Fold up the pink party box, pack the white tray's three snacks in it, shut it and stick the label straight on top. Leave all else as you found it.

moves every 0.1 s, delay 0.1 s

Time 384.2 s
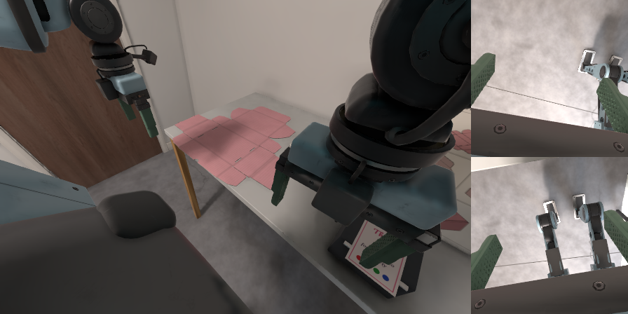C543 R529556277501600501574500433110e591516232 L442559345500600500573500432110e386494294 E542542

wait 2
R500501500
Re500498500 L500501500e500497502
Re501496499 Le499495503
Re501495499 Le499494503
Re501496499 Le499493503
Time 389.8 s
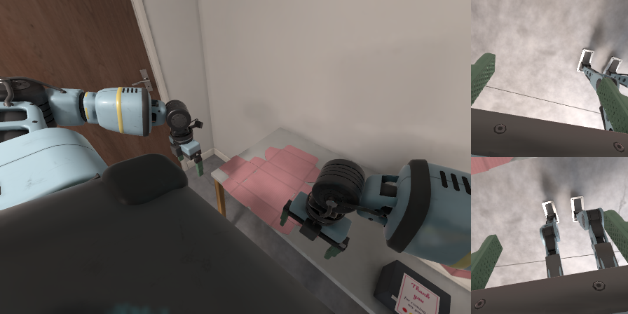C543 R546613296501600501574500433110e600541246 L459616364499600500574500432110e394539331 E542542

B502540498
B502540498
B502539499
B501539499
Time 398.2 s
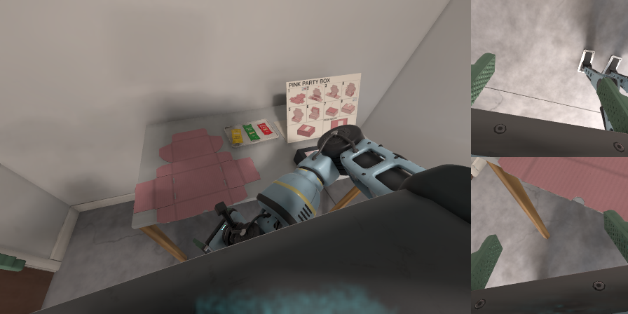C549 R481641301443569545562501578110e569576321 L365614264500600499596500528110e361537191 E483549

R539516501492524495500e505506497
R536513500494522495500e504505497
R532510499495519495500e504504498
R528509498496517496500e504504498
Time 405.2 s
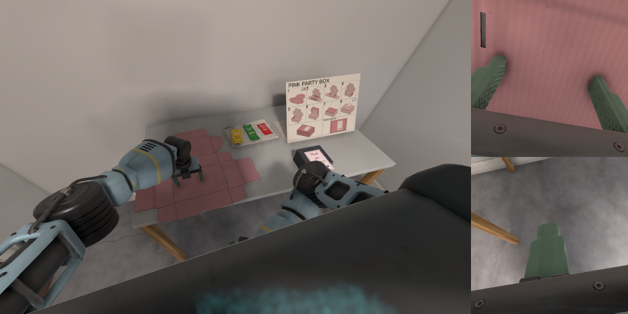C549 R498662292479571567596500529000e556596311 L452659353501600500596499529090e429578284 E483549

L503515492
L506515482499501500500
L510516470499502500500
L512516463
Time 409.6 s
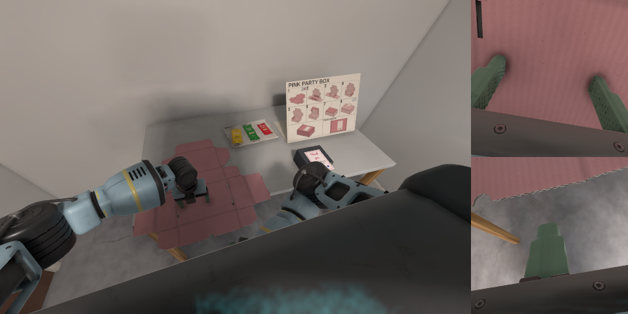C549 R499662291479571567596500529000e556597310 L461658327500600500597500523090e409583275 E483549

R499502505 L497504499500498500500
R497504509 L496497500500496500500
R496505513 L493497505500496500500
R496503515 L492499509
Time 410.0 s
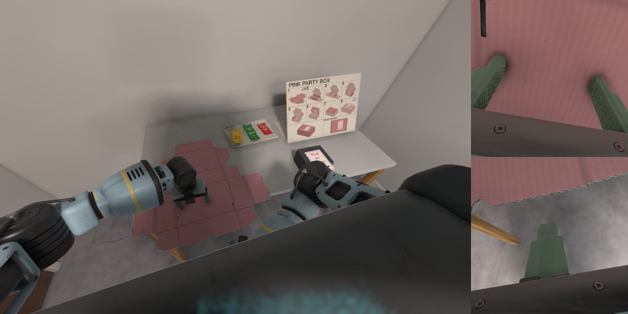C549 R498663294479571567596500530000e557596310 L459657327500600500596500527090e408583274 E483549

R497492513500501500500e501489506 L495507507
R497479512500502500500e500485509 L498513503
R496469513e502481512 L500511500
R495466519e505478515 L499512499
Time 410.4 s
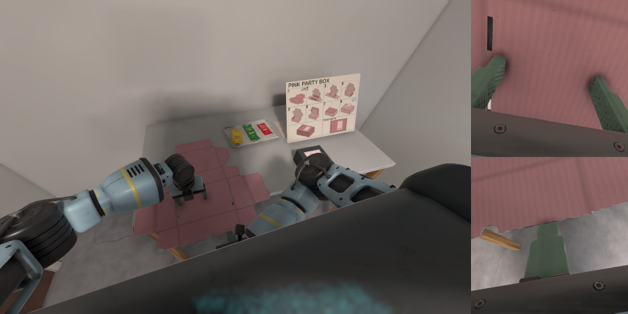C549 R496657300480571568596500528000e557592314 L458659331500600500596500527090e409583275 E483549

R492469528e506475516
R490478536e507475514
R488490541e507479511
R487500543e506484508
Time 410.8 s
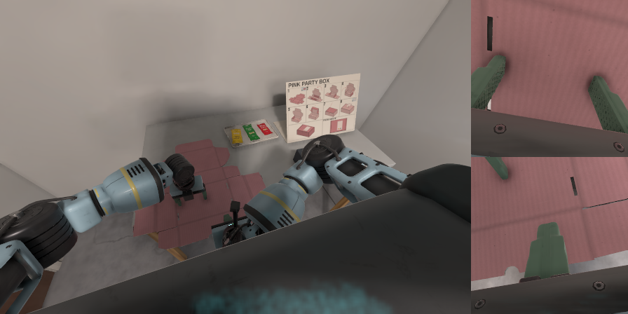C549 R493646312480571568596500528000e560582320 L458659330500600500596500527090e409583275 E483549

R487506543e504489505
R488506540e503491504
R493504525e501495502
R499501507
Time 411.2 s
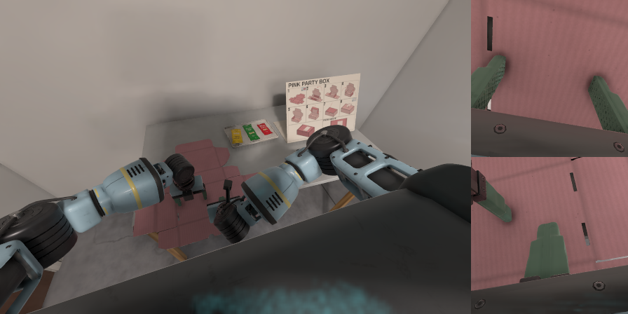C549 R488647329480571568596500528000e562576322 L458659330500600500596500527090e409583275 E483549

R507496484
R515490471499500500540e506502499
R520478482495500499540e517487505
R522468505490500498540e530469510
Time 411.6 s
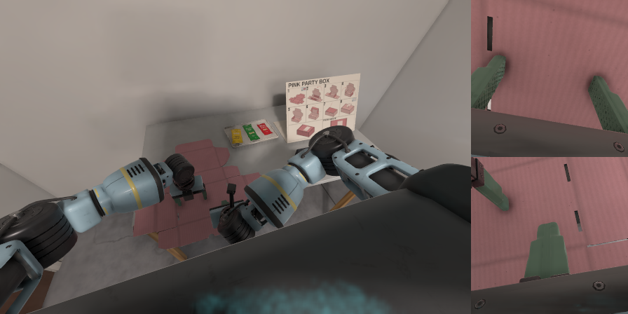C549 R492644321480572567596500528005e563577322 L458659330500600500596500527090e409583275 E483549

R522477528483500496540e541461509
R520493543478500494540e539463504
R512503551476500494540e525471502
R503509551476500495540e506481502
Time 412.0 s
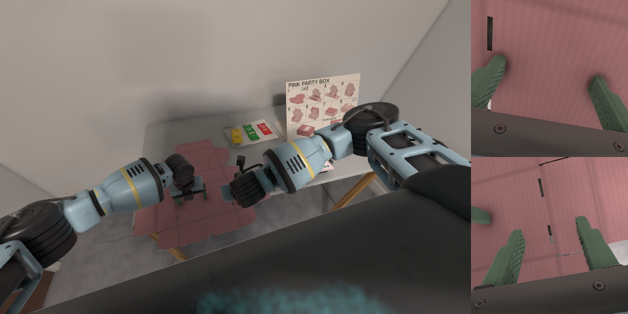C549 R501637334486588546596501528062e578562325 L458659330500600500596500527090e409583275 E483549

R495512546477499496500e489492503
R490513541480499496500e477500504
R489515535482500496500
R490517530485500497500
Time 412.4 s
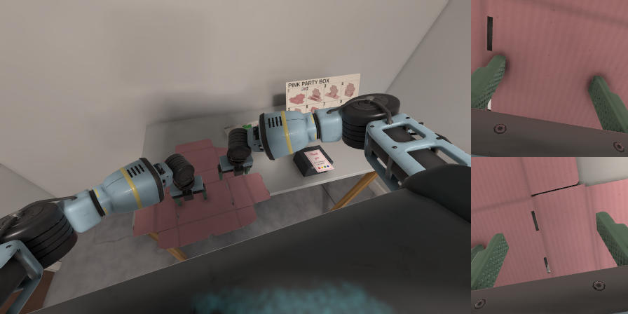C549 R499642353491598516596504528095e575558326 L458658330500600500596500527090e409583275 E483549

R491517528487499498500
R492521524490499498500
R495527518495500499500
R498528512
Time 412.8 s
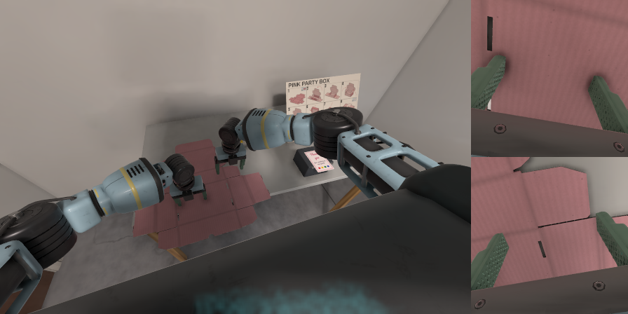C549 R495650363494600498596506528095e560565326 L458658330500600500596500527090e409583275 E483549

R500517507
hold
hold
hold
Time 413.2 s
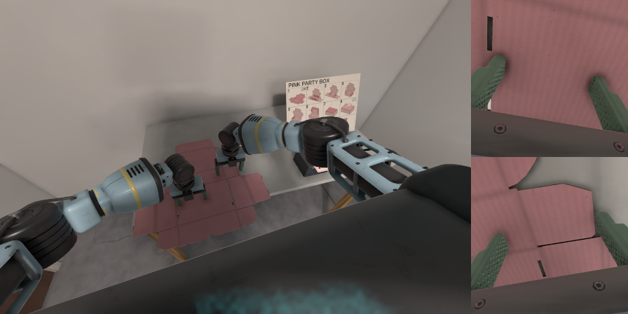C549 R495655365494600498596506527095e555570324 L458658330500600500596500527090e409583275 E483549

hold
hold
R499502502
R499502503
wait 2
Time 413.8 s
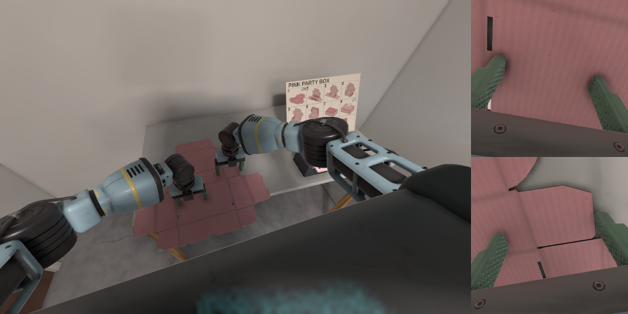C549 R495656366494600499596506527095e555571324 L458658330500600500596500527090e409583275 E483549

R503495488502500500460
R505489475504500500460e529482507
R507485469505500501460e532479506
R506488466507500502460e529483503
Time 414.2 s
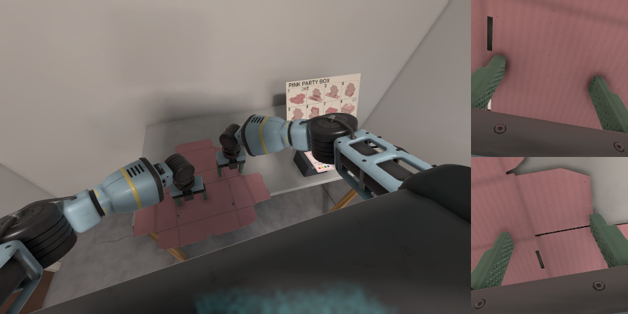C549 R496652359494600503596505528068e564565326 L458658330500600500596500527090e409583275 E483549

R506494462511501502460
R505499457514501503460
R505501451517500504468
R505500446519500504500
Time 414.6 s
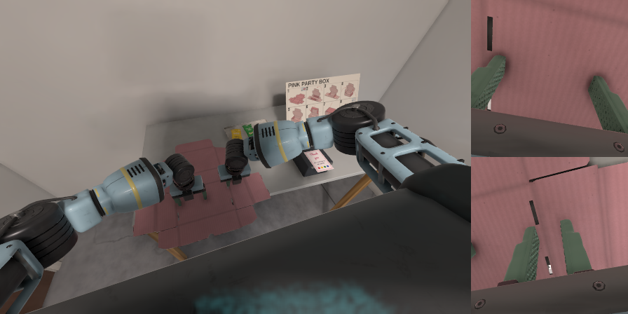C549 R499650344491598518596504527017e572562326 L458659331500600500596500527090e409583275 E483549

R505501442521500505500
R505501441522500505500e488531493
R504502440523501505500e475539490
R503504441523501506500e465548483
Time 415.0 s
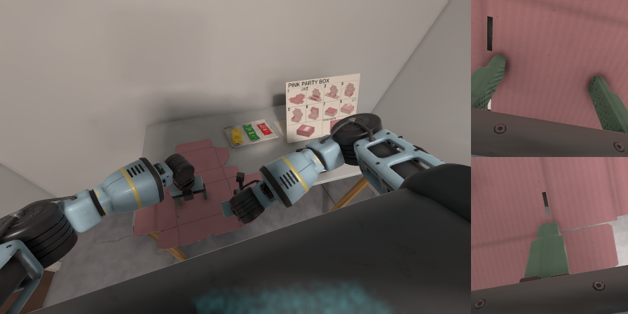C549 R501650319485587546596501529000e573571324 L458659331500600500596500527090e409583275 E483549

R498518450518501505500e464551477
R491538466510500503500e469546474
R488540493504500501500e482527482
R488528520e498507495
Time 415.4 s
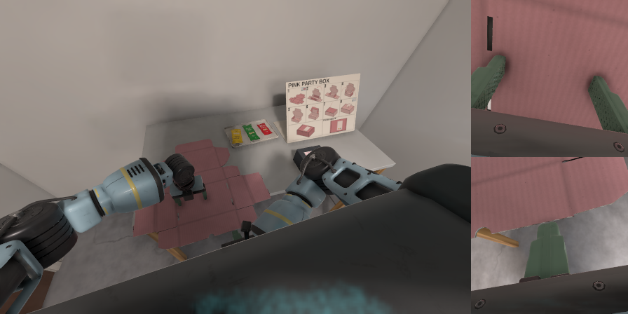C549 R499661297480571567596501528000e557593313 L458659330500600500596500527090e409583275 E483549

R491503526e512498502
R497478514
R498463508
R495461516
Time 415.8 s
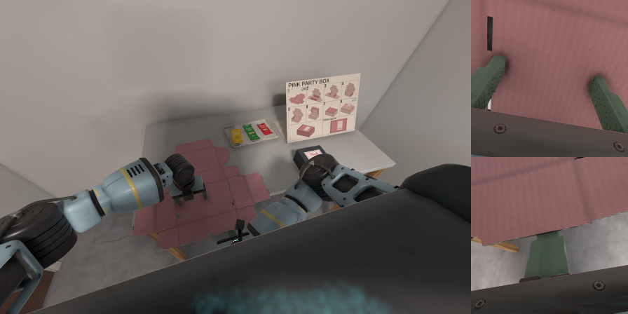C549 R497661304480571568596501527000e561592314 L458659330500600500596500527090e409583275 E483549

R492467525e504475514
R490476533e503474514
R488487539e504478511
R488498542e504485507
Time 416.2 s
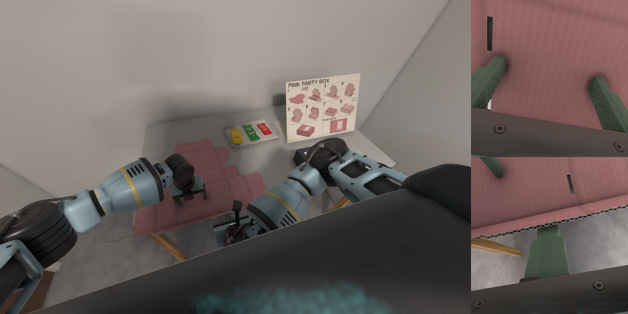C549 R494647312480571567596501528000e563582320 L458659331500600500596500528090e409583275 E483549

R488505543e503489505
R488508543e501491504
R491506533
hold
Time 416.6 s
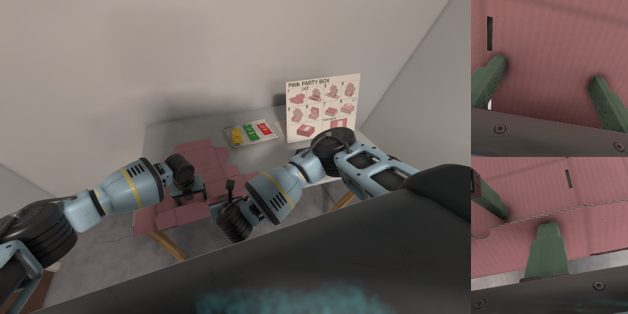C549 R489647329480571567596501528000e564577322 L458658331500600500596500528090e409583275 E483549

R503499496 L500512497
R511495478501500500540
R519485477497500499540e513494502
R523471494492500498540e524475508
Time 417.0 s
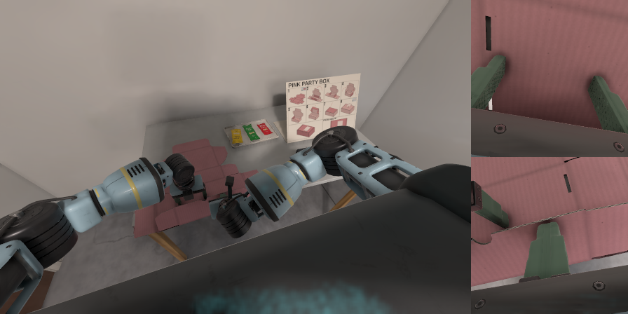C549 R491646328480571568596500528005e566577322 L458659331500600500596500528090e410583275 E483549

R523472519486500496540e535462509
R522488537480500495540e538463505
R516501548476500495540e527469502
R507508550475500495533
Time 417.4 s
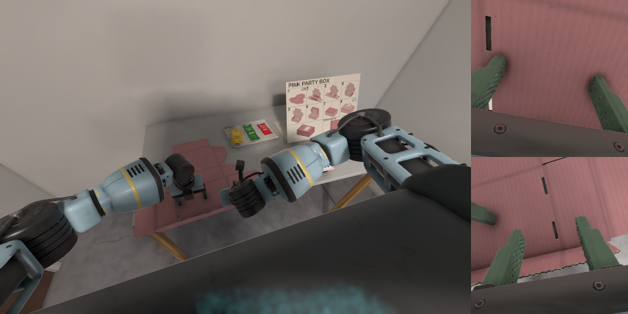C549 R501637335484586549596501528069e581561324 L458658331500600500596500528090e409583275 E483549

R498510547477499495500
R492513541479499496500
R489513537482500496500
R490515531485500497500
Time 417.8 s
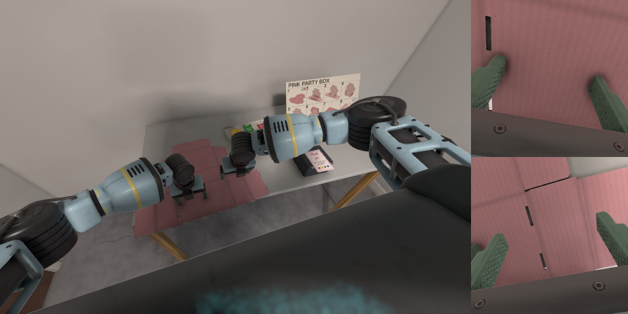C549 R501641353489597522596504528095e577559326 L458659331500600500596500528090e410583275 E483549

R492516526487499497500
R493517525489499497500
R494521521492500498500
R496528515496500499500
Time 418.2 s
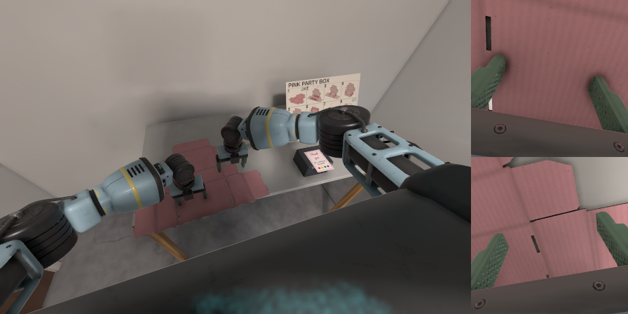C549 R497647365494600502596505528095e561565326 L458659331500600500596500528090e409583275 E483549

R498525510
R500513505
hold
R501501501
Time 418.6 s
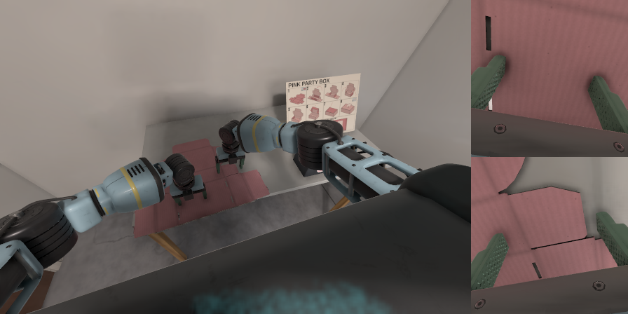C549 R496656369495600498596506528095e552572323 L458659331500600500596500528090e410583275 E483549

R500501501
R499502502
R499504503
R498506503500499500500
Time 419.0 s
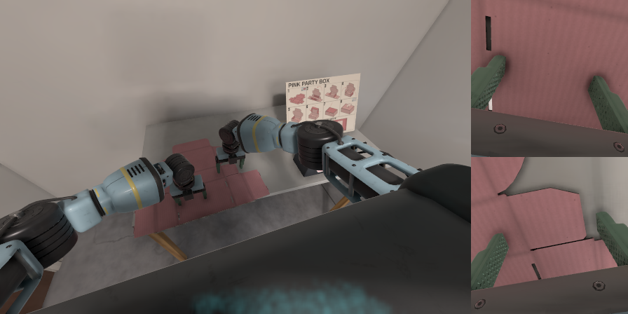C549 R496656369495600498596506528095e552572323 L458659331500600500596500528090e410583275 E483549

R498506503
R498506502500499500500
R498506503500499500500
R500501501500500500500 L500501501500500500500
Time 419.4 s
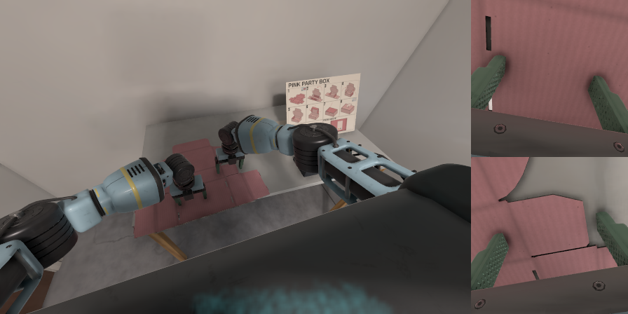C549 R495658370495600498596505529095e549574322 L458659331500600500596500528090e410583275 E483549

hold
L500501501
R500500500500499501500
hold
